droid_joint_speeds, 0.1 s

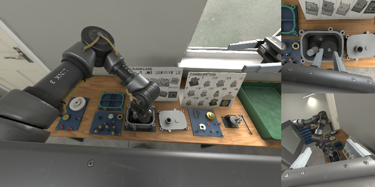R joints 37 71 -1 120 -57 48 -96, 411 -292 548, 10 97 -24, 99 -13 -8, 110. L joints 91 -10 -119 118 -71 -28 25, 384 -2 162, 30 -5 -95, -21 -98 -1, 31. Torso joints 874. Base. Head 3 56. Camera 121 3 750, 56 3 -83, 5 -100 0

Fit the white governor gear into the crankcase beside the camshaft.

[0.05, -0.02, -0.04, 0.00, -0.01, -0.02, 0.01, 0.00, 0.07, 0.62, -0.16, 0.63, 0.17, -0.42, -0.64, 0.72, 0.001, 0.000, 0.000, 0.00, 0.00, 0.00]
